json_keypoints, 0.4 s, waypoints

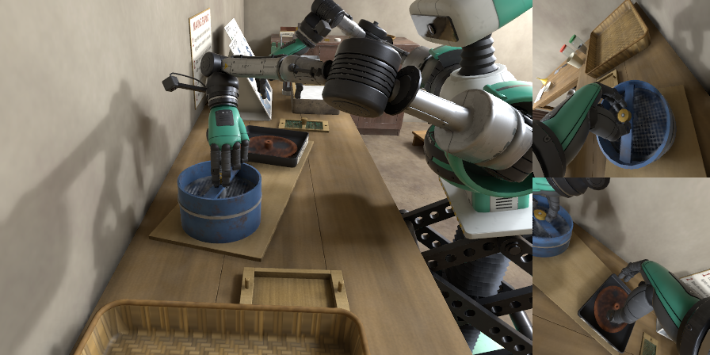R 520 -89 214, 0 0 -100, 99 16 -1, 70, tips 15 4 124, 23 89 125, 7 89 125, -10 40 66, -21 39 59. L 599 205 117, 1 -1 -100, 36 -93 1, 30, tips 15 -25 124, 24 -69 125, 7 -70 125, -10 -41 66, -21 -39 59. Base. Camera 391 866 486, 15 -87 -48, -98 -18 2
{"right": {"points": [520.6, -88.4, 333.7, 475.5, -95.8, 213.9, 564.5, -81.8, 213.5], "thumb": [15.4, 3.9, 124.4], "index": [23.2, 88.7, 125.4], "middle": [6.6, 89.2, 125.4], "ring": [-9.7, 40.1, 66.0], "little": [-21.1, 38.7, 59.4]}, "left": {"points": [597.5, 206.1, 237.5, 607.7, 182.2, 117.7, 589.8, 228.3, 117.2], "thumb": [14.8, -24.9, 124.1], "index": [24.2, -69.3, 125.1], "middle": [6.6, -69.6, 125.5], "ring": [-9.6, -40.6, 65.8], "little": [-21.0, -39.4, 59.3]}, "base": [0.0, 0.0, 0.000]}

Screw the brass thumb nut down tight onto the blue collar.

{"right": {"points": [520.4, -88.7, 333.4, 475.2, -96.0, 213.6, 564.2, -82.0, 213.1], "thumb": [15.4, 3.6, 124.0], "index": [23.2, 88.9, 125.4], "middle": [6.5, 89.4, 125.5], "ring": [-9.7, 39.8, 65.6], "little": [-20.9, 38.7, 59.5]}, "left": {"points": [596.7, 204.2, 238.3, 616.4, 187.6, 118.5, 579.2, 220.3, 118.1], "thumb": [14.9, -24.9, 124.1], "middle": [6.5, -69.5, 125.5], "little": [-21.3, -38.8, 58.6]}, "base": [-0.1, -0.1, 0.000]}
